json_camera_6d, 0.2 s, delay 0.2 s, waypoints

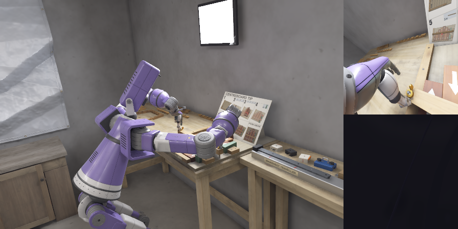R 228 168 1501, 6 95 31, -84 -12 53, 50, tips 17 2 124, 15 91 125, 7 43 74, -10 40 66. L 57 80 1863, 12 94 32, -23 34 -91, 50, tips 16 -2 125, 15 -91 126, 6 -43 74, -10 -40 66. Base. Camera 703, -10 -95 -28
{"right": {"position": [0.228, 0.168, 1.501], "rotation": [-0.536, 0.292, -0.792, -0.842, -0.120, 0.526], "gripper": 0.050, "thumb": [0.017, 0.002, 0.124], "index": [0.015, 0.091, 0.125], "middle": [0.007, 0.043, 0.074], "ring": [-0.010, 0.040, 0.066]}, "left": {"position": [0.057, 0.080, 1.863], "rotation": [0.967, -0.033, -0.251, -0.225, 0.341, -0.913], "gripper": 0.050, "thumb": [0.016, -0.002, 0.125], "index": [0.015, -0.091, 0.126], "middle": [0.006, -0.043, 0.074], "ring": [-0.010, -0.040, 0.066]}, "base": [0.000, 0.000, 0.000]}

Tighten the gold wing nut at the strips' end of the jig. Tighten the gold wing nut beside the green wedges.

{"right": {"position": [0.234, 0.168, 1.499], "rotation": [-0.548, 0.288, -0.785, -0.835, -0.124, 0.537], "gripper": 0.041, "thumb": [0.015, 0.002, 0.124], "index": [0.015, 0.072, 0.125], "middle": [0.007, 0.043, 0.074], "ring": [-0.010, 0.040, 0.065]}, "left": {"position": [0.057, 0.082, 1.857], "rotation": [0.966, -0.030, -0.258, -0.232, 0.341, -0.911], "gripper": 0.044, "thumb": [0.015, -0.002, 0.125], "index": [0.015, -0.076, 0.126], "middle": [0.007, -0.043, 0.073], "ring": [-0.010, -0.040, 0.065]}, "base": [0.000, 0.000, 0.000]}
